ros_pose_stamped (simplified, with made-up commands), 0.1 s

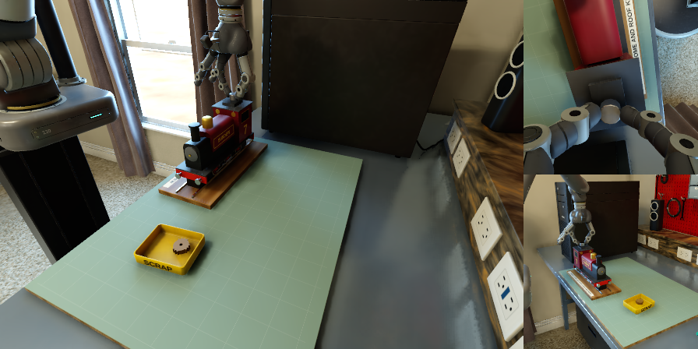R 445 355 217, 0 0 -100, -99 11 0, 20, tips 0 -23 175, 30 120 161, 0 20 177, -30 120 161. Base. Camera 938 -273 456, -44 71 -55, 84 54 2
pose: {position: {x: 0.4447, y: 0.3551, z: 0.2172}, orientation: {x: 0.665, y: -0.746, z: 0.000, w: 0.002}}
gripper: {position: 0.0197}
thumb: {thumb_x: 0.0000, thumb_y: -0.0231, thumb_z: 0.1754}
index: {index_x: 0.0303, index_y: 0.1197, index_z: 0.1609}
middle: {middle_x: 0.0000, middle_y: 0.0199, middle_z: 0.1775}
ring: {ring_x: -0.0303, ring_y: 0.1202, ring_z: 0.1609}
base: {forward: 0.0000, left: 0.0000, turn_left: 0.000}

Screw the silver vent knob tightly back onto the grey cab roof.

pose: {position: {x: 0.4447, y: 0.3553, z: 0.2181}, orientation: {x: 0.485, y: -0.874, z: 0.000, w: 0.002}}
gripper: {position: 0.0047}
thumb: {thumb_x: 0.0000, thumb_y: -0.0070, thumb_z: 0.1693}
index: {index_x: 0.0303, index_y: 0.1117, index_z: 0.1669}
middle: {middle_x: 0.0000, middle_y: -0.0050, middle_z: 0.1670}
ring: {ring_x: -0.0303, ring_y: 0.1125, ring_z: 0.1667}
